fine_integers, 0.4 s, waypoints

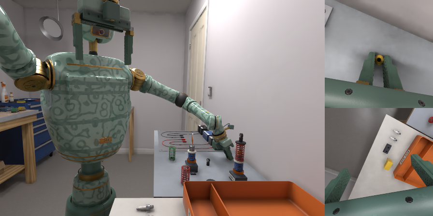R 451 -169 1304, 0 0 -100, 11 99 0, 110. L 512 502 877, 28 39 -88, 82 -57 0, 16. Base. Camera 856 -404 1242, -67 73 -13, 73 68 3
45059,-16910,130384,-1777,-31351,-1,11000,51165,50194,87669,-25211,-13102,-6448,1576,0,0,0

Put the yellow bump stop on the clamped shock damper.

45064,-16927,130381,-1787,-31350,0,11000,50890,49411,89289,-25209,-13094,-6465,0,-6,-2,2
